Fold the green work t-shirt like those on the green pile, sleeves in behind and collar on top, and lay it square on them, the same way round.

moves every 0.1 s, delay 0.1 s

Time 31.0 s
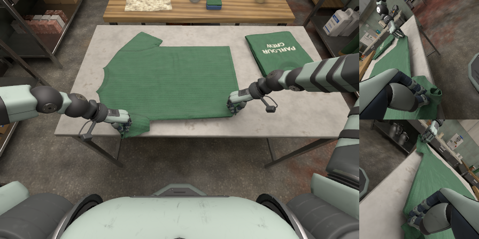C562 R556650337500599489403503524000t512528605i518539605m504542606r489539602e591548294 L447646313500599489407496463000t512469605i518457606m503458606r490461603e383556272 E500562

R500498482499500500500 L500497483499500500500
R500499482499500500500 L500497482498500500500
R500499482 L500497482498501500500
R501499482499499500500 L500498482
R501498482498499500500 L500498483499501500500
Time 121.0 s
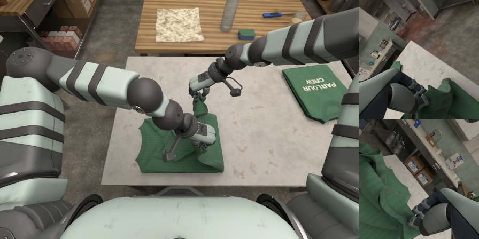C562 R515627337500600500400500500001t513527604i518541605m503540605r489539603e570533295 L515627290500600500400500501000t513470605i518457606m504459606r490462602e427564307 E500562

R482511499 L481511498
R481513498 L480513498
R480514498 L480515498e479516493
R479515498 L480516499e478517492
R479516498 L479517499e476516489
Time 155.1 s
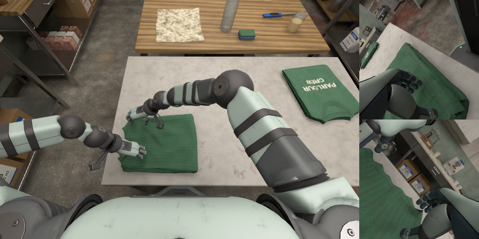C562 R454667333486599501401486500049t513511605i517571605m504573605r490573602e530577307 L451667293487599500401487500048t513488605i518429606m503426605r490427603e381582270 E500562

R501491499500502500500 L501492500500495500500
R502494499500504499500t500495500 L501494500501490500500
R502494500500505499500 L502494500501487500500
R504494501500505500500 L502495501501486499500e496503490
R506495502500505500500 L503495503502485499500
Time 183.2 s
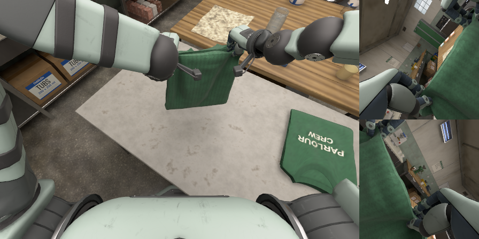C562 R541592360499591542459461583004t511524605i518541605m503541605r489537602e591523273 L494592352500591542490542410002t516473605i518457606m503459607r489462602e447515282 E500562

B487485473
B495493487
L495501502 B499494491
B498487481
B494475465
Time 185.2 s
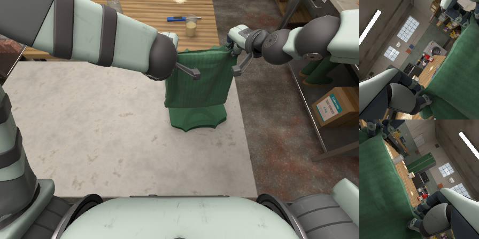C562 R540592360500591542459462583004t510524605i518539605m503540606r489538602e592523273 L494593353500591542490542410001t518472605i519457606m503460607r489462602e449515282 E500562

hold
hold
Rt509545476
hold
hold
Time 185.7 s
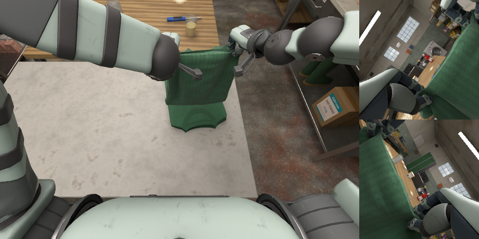C562 R541592360499591542459461583003t510524605i518539604m503540606r489538602e592523273 L494592353500591542490542410001t518472605i519457606m503460607r489462602e448515283 E500562

hold
hold
L501499498
hold
hold
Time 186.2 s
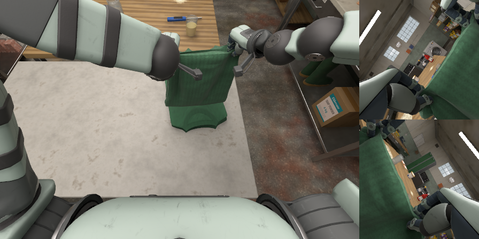C562 R541593360500591542459461583003t510524605i518539605m503540606r489538602e592523273 L494592352500591542490542410001t518472605i519457606m503460607r489462602e449515282 E500562

hold
hold
hold
hold
hold
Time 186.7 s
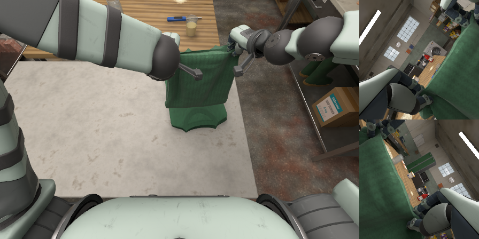C562 R541593360500591542459461583003t510524605i518539605m503540606r489538602e592523273 L495592353500591542490542410001t518472605i519457606m503460606r489462602e449515282 E500562

hold
hold
hold
hold
R499499502 L498499502
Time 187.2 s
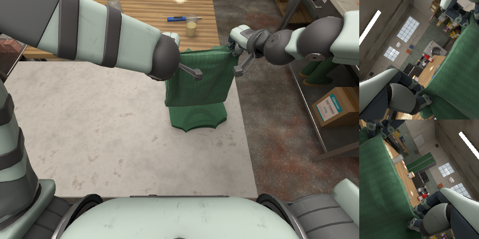C562 R541593360500591542459461583003t510524605i518539605m503540606r489538602e592523273 L495592353500591542490542410001t518472605i519457606m503460606r489462602e449515282 E500562

R498500505501500500500 L498500505501500500500
R497500508 L497500508
R498500509501500501500 L497501509501500501500
R497500509501500501500 L497500509
R498500510 L497500509501500501500
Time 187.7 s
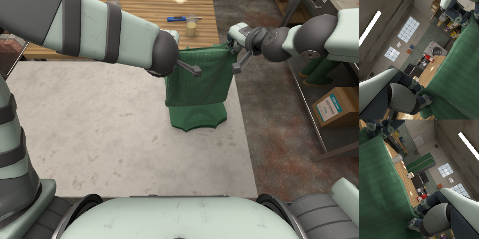C562 R541593363499590543459461582003t510524605i518539605m503540606r489538602e591524275 L494593356500590543490543410001t518472605i519457606m503460607r489462602e449516284 E500562

R497500511501500500500 L497500511
R497500512502500501500 L497501512501500500500
R497500513 L496501513502500500500
R497501513501500501500 L496500513
R496501514502500501500 L497501513501499501500
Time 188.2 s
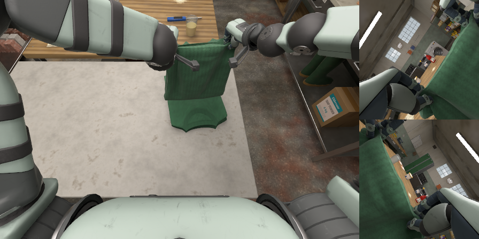C562 R540593370498589545460458581003t510524605i518539605m503540606r489538602e589526280 L493593362498589545489544411001t518472605i519457606m503460606r489462602e449519287 E500562

R496500514 L497501514502499501500
R497500515502500500500 L497501515
R497500515502500501500 L496501515502500501500
R496501515502500501500 L496500515
R496501516 L496501516
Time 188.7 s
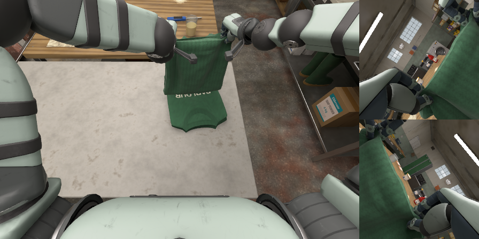C562 R538594379497588547460456580003t510524605i518539605m503540606r489538602e586529285 L492594371497588547489546412001t518472605i519457606m503460607r489462602e450522290 E500562

R497501517502500501500 L496501517502500500500
R497501517 L496501516502500501500
R497501516502500501500 L496501516502500501500
R496500516502499501500 L497500516502500501500
R496501516502499501500 L496501516
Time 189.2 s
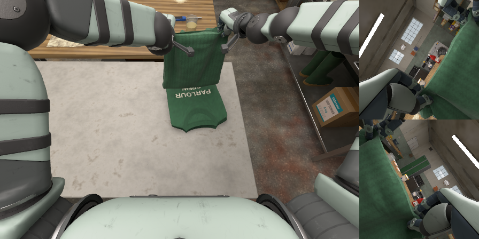C562 R537595389495587550460453579003t510524605i518539605m503541606r489538602e582533291 L490596382495587550488549414001t518472605i519457606m503460607r489462602e451526293 E500562

R497500516502500501500 L496501516502499500500
R496500516502500501500 L496501516502499500500
R496500516502500501500 L497500516502500501500
R497501514 L497501515502500501500
R497501514502500501500 L497501514
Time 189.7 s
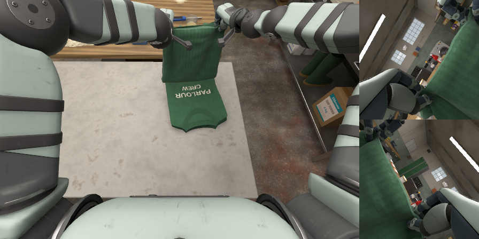C562 R535596398493585552460450577003t510524605i518539605m503541606r489538602e577539296 L489596390493585552489551415001t518472605i519456606m503460607r489462602e452532297 E500562

R497500514 L496500513501500501500
R497501513502500500500 L496500513502500501500
R498500513 L497501512
R497500512502500501500 L497500512501500500500
R497500511 L497500511501500500500
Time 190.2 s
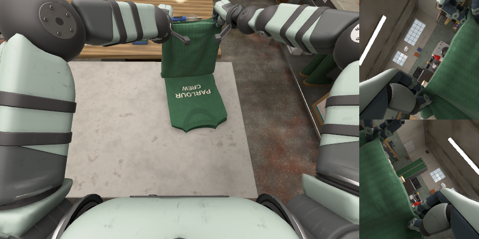C562 R534597407493584554461448575003t510524605i518539605m503541606r489538602e572544301 L487597400492584554488553416001t518472605i519456606m503460607r489462602e454537300 E500562

R498500509 L497500510502500501500
R498499508501500501500 L498500508
R498500508 L497500508501499500500
R498500507502500500500 L497500507501499500500
R498500506 L498500506
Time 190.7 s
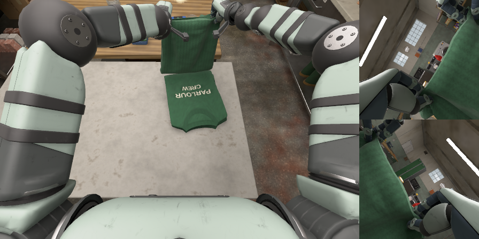C562 R533598414491583556461446574003t510524605i518539605m503541606r489538602e568550304 L486598406491583556488555417001t518472605i519456606m503460607r489462602e456542302 E500562

R499499503
L499499499501500500500
hold
hold
hold
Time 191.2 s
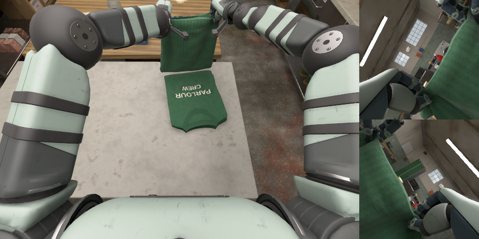C562 R533598416491582557461445574003t510524605i518539605m503541606r489538602e567552305 L486598408491582557488555418001t518472605i519456606m503460607r489462602e457543302 E500562

hold
hold
hold
hold
hold
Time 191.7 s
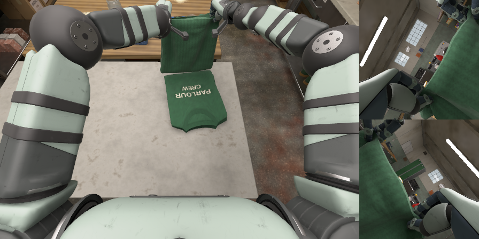C562 R533598416491582557461445574003t510524605i518539605m503541606r489538602e567552305 L486598408491582557488555418001t518472605i519456606m503460607r489462602e457543303 E500562

hold
hold
hold
hold
hold
hold
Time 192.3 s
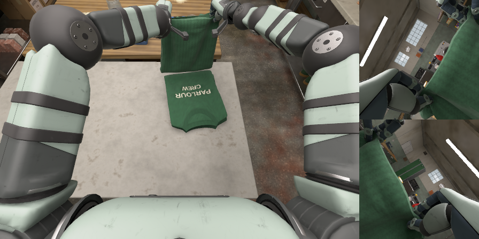C562 R533598416491582557461445574003t510524605i518539605m503541606r489538602e567552305 L486598408491582557488555418001t518472605i519456606m503460607r489462602e457543303 E500562

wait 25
R500500498 L500501498
R501503498 L500503498
R501505498 L501505498
R502505498 L501506499
R502506497 L501507498
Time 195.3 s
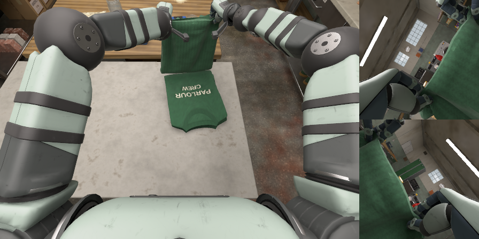C562 R533600416491582557461445574003t510524605i518539604m503541606r489538602e567553305 L487600408491582557488555418001t518472605i519456606m503460607r489462602e457544303 E500562

R501507497500500501500 L501507497
R501508497 L501508497
R502508497 L501509497
R502509495 L501509496
R501510493 L501510494
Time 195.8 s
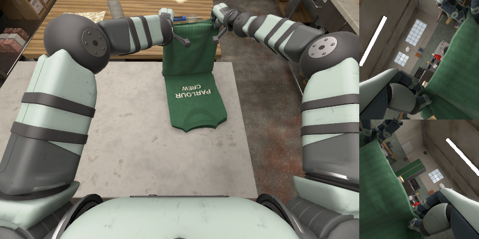C562 R535605415490582557462445574003t510524605i518539604m503541606r489538602e568555306 L488605408491582557488555418001t518472605i519456606m503460607r489462602e458547304 E500562

R501511490e507507499 L501511489
R502511485 L501511485
R503512482 L501511483
R502512481 L502512481e496502501
R502513481 L502513481
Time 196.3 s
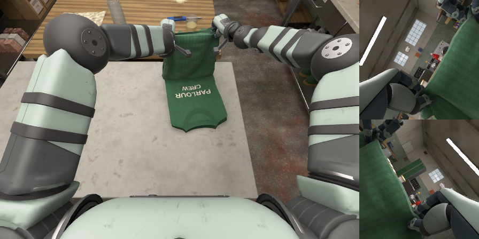C562 R536612409490582557461445574003t510524605i518539604m503541606r489538602e573555304 L489612402491582557488556418001t518472605i519456606m503460607r489462602e458547304 E500562

R502513482 L501514482499500500500
R502514483499500500500 L501514483
R502514482 L501514483499500500500
R502514482499500500500 L502515482
R502513483 L502514483499500500500
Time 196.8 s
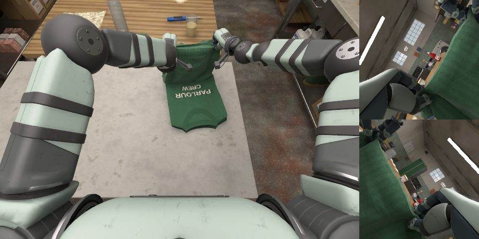C562 R537619401490582556462445574003t510524605i518539604m503541606r489538602e578555302 L490619393491583556488554417001t518472605i519456606m503460607r489462602e457547304 E500562

R502513483499500499500 L502514483
R502513484 L501513484
R501512485 L501512485
R501512486 L501512486499500500500
R502512486499500500500 L501511486
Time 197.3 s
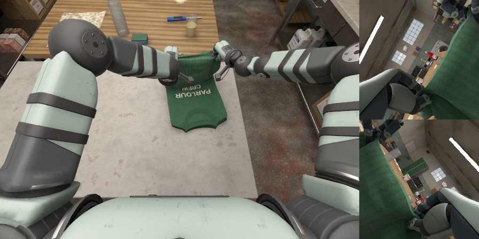C562 R538627392491583555461447575003t510524605i518539604m503541606r489538602e581555301 L492627385491583555488554416001t518472605i519456606m503460607r489462602e458549305 E500562

R501510487 L501510487
R501509488 L501509488
R501507490 L501508490
R500503494 L500504493
hold
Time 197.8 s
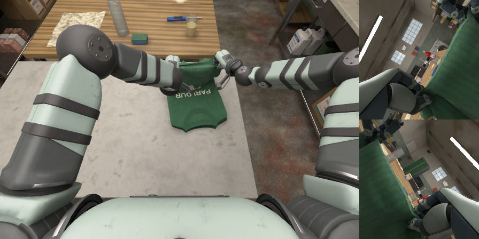C562 R540632387491584554461447575003t510524605i518539604m503541606r489538602e583557301 L493633380491584554488553416001t518472605i519456606m503460607r489462602e459552306 E500562

hold
R499499499
hold
hold
L499499499
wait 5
R499499498 L499500498
R500502495 L499502495
R501505491 L500505491
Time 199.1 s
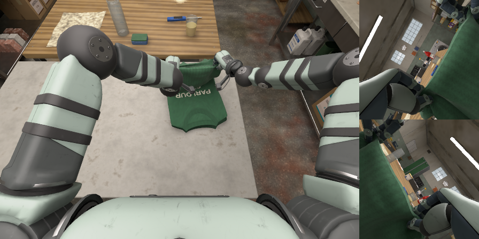C562 R540633387491584554461447575003t510524605i518539604m503541606r489538602e584557301 L493633379491584554488553416001t518472605i519456606m503460607r489462602e459552306 E500562

R501507489 L501507489
R501508487499500500500 L501508487499500499500
R501510486 L501510486
R501511485 L501511486
R501512485 L501512485
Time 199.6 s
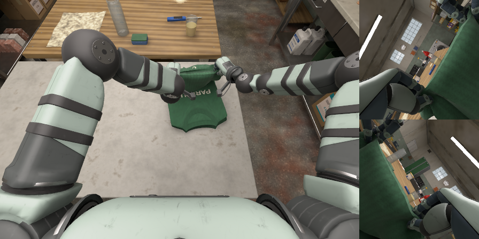C562 R540637382491584553461448576003t510524605i518539604m503541606r489538602e585559300 L493637374491584553488552416001t518472605i519456606m503460607r489462602e460555306 E500562

R502513484e506510499 L501513484
R502513484 L502513483499500500500
R502513484499500500500 L502514483
R502514484 L501515484
R502515484 L501516484
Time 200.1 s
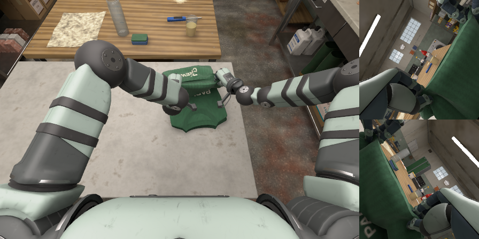C562 R542645374491585553461448576003t510524605i518539604m503541606r489538602e588563300 L495645366491585552488551415001t518472605i519456606m503460607r489462602e461561307 E500562

R502516484 L502515484499500500500
R501515485499500500500 L502515485e501517501
R501514486 L501514486499500500500
R501514487499501500500 L500514487
R501513488 L501514488499500500500
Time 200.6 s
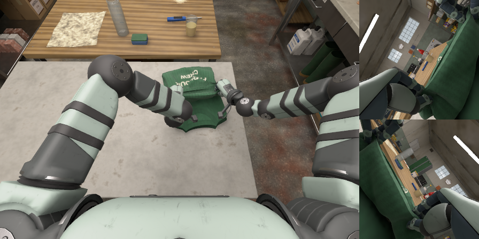C562 R543653366491585551461450577003t510524605i518539604m503541606r489538602e589568300 L496654358491586551488550414001t518472605i519456606m503460607r489462602e462569308 E500562

R501512489499500500500 L501513489
R501511490 L500511490499500500500
R500511490499500499500 L500510490
R500509492 L500508492
R500507493 L500507493
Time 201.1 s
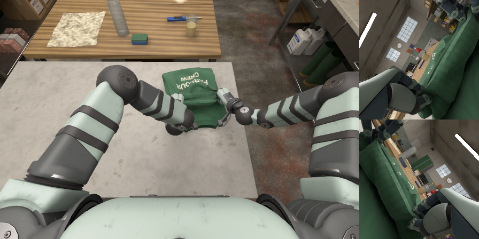C562 R544660361492586550461451578003t510524605i518539604m503540606r489538602e588573300 L497660354491586550488549413001t518472605i519456606m503460606r489462602e464576308 E500562

R500504496 L500504495
hold
L499499498500500499500
hold
hold
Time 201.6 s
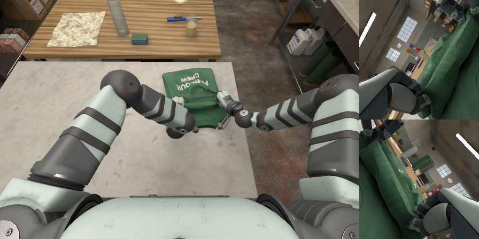C562 R544663359492586550461451578003t510524605i518539604m503540606r489538602e588575300 L497663351492586550488549413001t518472605i519456606m503460606r489462602e464579307 E500562

hold
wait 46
R500500497 L499501497
R500502495501500500500 L499502496501500500500
R500503494502500501500 L500503495e498508500
R500503494 L500503493502500501500e497512500
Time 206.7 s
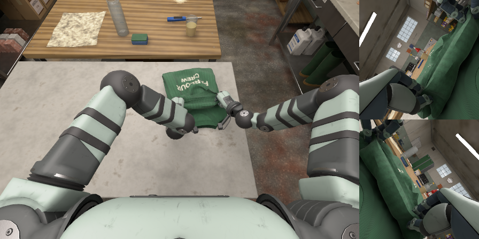C562 R544663359492586550461451578003t510524605i518539604m503540606r489538602e588576300 L497664351492586550488549414001t518472605i519456606m503460606r489462602e465579307 E500562

R501503494502500500500 L500503493e497512499
R501504494502500500500 L500503493502500500500e496512499
R500504494502500500500 L499503494502500500500e494512499
R500502495 L499503495502500500500e495510500
R499501496501500500500 Le498505500
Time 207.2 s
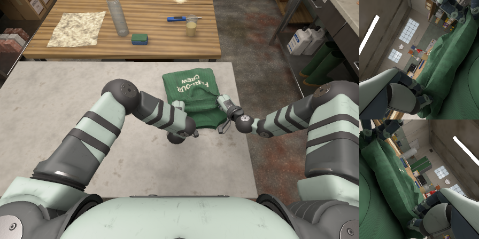C562 R545665357491584553461448576003t510524605i518539604m503540606r489538602e588580300 L498665349491585553488551415001t518472605i519456606m503460606r489462602e462586307 E500562

hold
hold
R500499499
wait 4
Lt500461478
Rt507538482i497485491m501492494r501500499 Lt499467484i497521490m501508494r500496501
Rt504517494i500506500m500507498r499513501 Lt496488495i499502497m500491500r499487501e497500501
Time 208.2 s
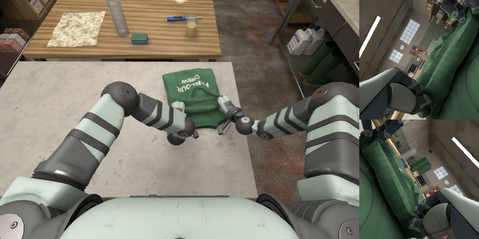C562 R545666356491584554461447576003t510524605i518539604m503540606r489538602e588581300 L498666348491584554488553416001t518472605i519456606m503460606r489462602e461588307 E500562

Rt503496499i500518501m500517499r500522500 Lt494508500i499485499m500480499r500481501
Rt502490500i500521500m500521500 Lt495514500i500483499m501480499r500483500
Rt501486500i499519499m501517499r502513498 Lt496516500i499483498m501484498r501490499
Rt500491501i499510500m501509500r501507499 Lt498509500i500491499m501493499r501493499
Rt500498500i499502500m500502500 L499499498t500503500i500498500m500498500
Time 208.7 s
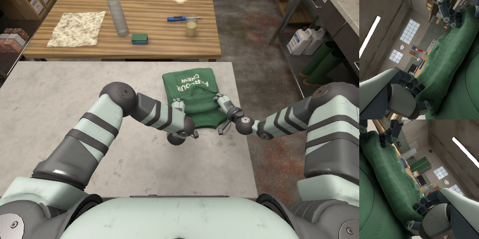C562 R545666356491584554461447576030t512518604i518560605m503561605r489559602e588581300 L498666348491584554488553416029t513482604i518440605m503440605r489442603e460588307 E500562

Rm500499500 Lt500499500m500500501
Ri500498500m500498500
Le497500500
R499499498
L499499497
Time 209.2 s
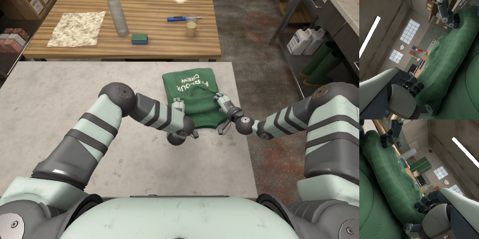C562 R545666356491584554461447576034t512516604i517562605m504563605r490563602e588581300 L498666348491584554488553416034t512484604i518437605m503437605r490438602e459589307 E500562

hold
R499499498
hold
R499499498 L499499498
R499498498499500500500 L499498497
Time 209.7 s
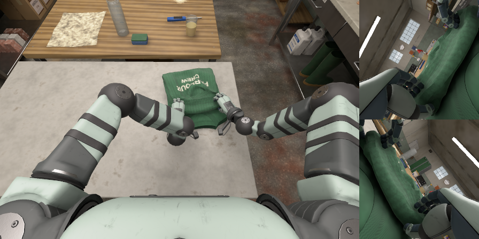C562 R545666356491584554461447576033t512516604i517562605m504562605r490563602e588581300 L498666348491584554488553416034t512484604i518437605m503437605r490438602e459590307 E500562

R500498498 L499498497499500500500
R500496498497500499500 L499496498496500500500e503487502
R499493498495500499500 L500493498495500499500e502483503
R499490498494500499500 L500490497494500499500
R499488498494500499500 L499487497494500499500
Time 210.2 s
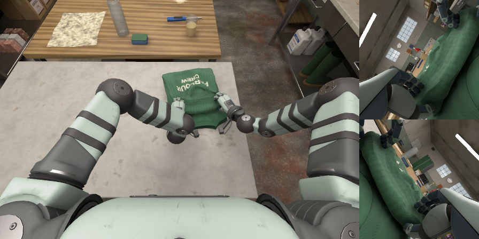C562 R545664355492587549461452579033t512516604i517562605m504562605r490563602e589577300 L498664347492587549488548413034t512484604i518438605m503437605r490438602e459586308 E500562

R499485497494500498500 L499485497494500499500
R499484497494500498500e506477495 L499484497494500498500
R499484498493500499500e504477495 L499484498494500499500
R499485499493500499500e501478496 L499485498494500499500
R499486499493499499500 L498486499493500499500
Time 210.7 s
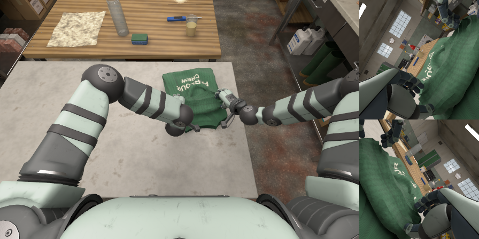C562 R545656354494592538460463584033t512516604i517562605m504562605r490563602e592564298 L498657346494592538489538408034t512484604i518438605m503437605r490438602e455577309 E500562

R499487500493500499500 L498487500492500499500
R498488502491500498500 L499488502491500498500
R498489504490500498500 L498490503490500498500
R498489507490500498500 L497490506490500498500
R498490508490500498500 L497489508490499498500
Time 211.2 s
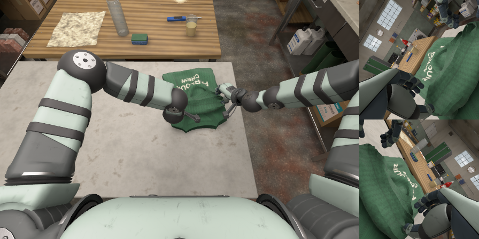C562 R545650355496597523459477588033t512516604i517562605m504562605r490563602e590553296 L498651347496597523490522403034t512484604i518438605m503437605r490438602e448567310 E500562

R497490510490500498500 L498490510490500498500
R497490512490500498500 L498490512490500498500
R497490513490500498500 L497491512490500498500
R496491512490500498500 L496491512490500498500
R497494508493500498500 L497493508
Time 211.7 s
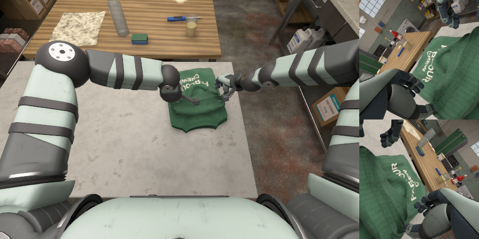C562 R544646360499600506459494591033t512516604i517562605m504562605r490563602e583546297 L497646352499600506490506401034t512484604i518438605m503437605r490438602e442562309 E500562

R499497502 L498497503498500499500
L500499499
L500499498500500500500
R500499499
hold
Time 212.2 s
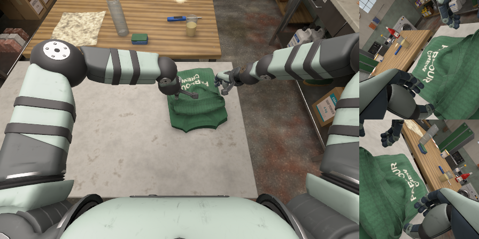C562 R544645362500600500459500591033t512516604i517562605m504562605r490563602e580545298 L497645355501600500490500400034t512484604i518438605m503437605r490438602e440561309 E500562

hold
R499500500
hold
hold
R498501504t500501500 L500502504499500500500m500501500r500501500
R496504511499500500500t500504500i500496500m500496500r500496501 L501504511498500500500t500496500i500504500m500505500r500504500
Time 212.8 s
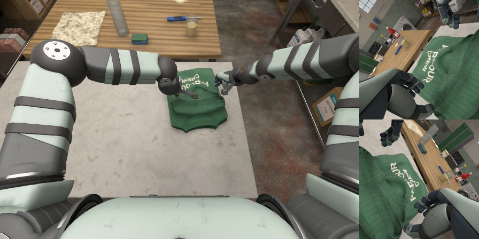C562 R544645363500600500459500591033t512516604i517562605m504562605r490563602e580545298 L497645355500600500490500400034t512484604i518438605m503437605r490438602e440561309 E500562

R495507515497500500500t500505500i500493500m500493500r500493501 L501507515498500500500t500493500i500507500m500505500r500505500
R494507517497500500500t500505500i500495500m500496500r500493500 L501508517497500500500t500496500i500505500m500505500r500505500
R494508518497500499500t500504500i500495500m500496500r500495500 L501509518497500499500t500497500i500505500m500505500r500505500
R495509518497500499500t500504500i500496500m500496500r500496500 L501509518497500499500t500497500i500504500m500505500r500505500
R495510517497500499500t500504500 L501510516497500499500
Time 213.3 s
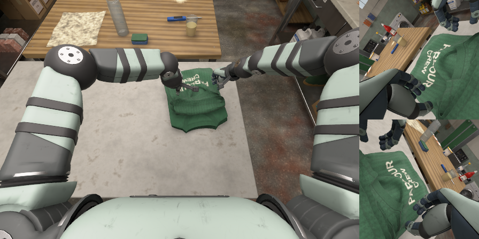C562 R542648371501600495459505591022t513522605i517556605m504557605r490556602e574551303 L498649363501600495490495401022t512479604i518444605m503444605r490444602e444565309 E500562

R495511516497500499500t501509498i500496499 L502511515496500499500t500497500i500502500
R495513513496500500500t500501500i500499500 L501513513496499500500t500496499i500502499m500502499
R496513509496500500500t500504499i500498500 L501513510497499500500t501485495i500508497m500505498
R498513505t501513496i500492498m500496499 L500513505497500499500t500499500i500500501m501500500
R499513501499500499500t500499500i500501500m499500500 L499514500t501495499i500502500m500501500
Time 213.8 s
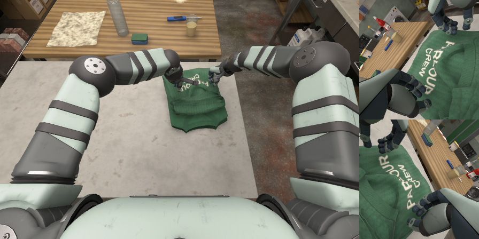C562 R540655379502599488459512590013t513527604i517552605m504553605r490553602e566562307 L499655371501599488491488401010t513472603i518449604m503449605r490447602e452571309 E500562

R500514499 L499514499t500507503i500496502m500497501
R499514498500500500500 L499514498500500500500
R500513498 L500513498
R500513498 L500513498i500499500
R500511498r500499500 L499512497
